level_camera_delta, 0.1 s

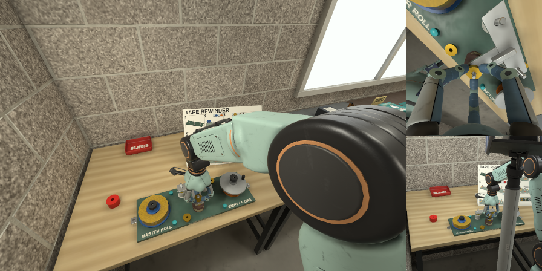R -19 546 358, 0 100 -1, 71 0 70, 23, tips 0 -20 146, 17 9 146, -18 10 146. Base. Camera 619, 0 58 81, 100 0 0

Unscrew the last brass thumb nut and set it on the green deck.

R501499501500446500485t500516492i481489489m522489488 B500500500
